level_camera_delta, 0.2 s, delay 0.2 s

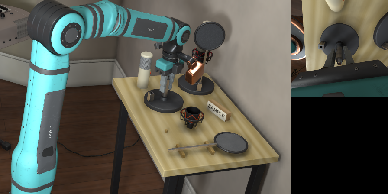R 187 878 1557, 0 100 0, 68 0 73, 27. Camera 944, 6 51 86, 99 -12 0

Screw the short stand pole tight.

R500500500501415500500
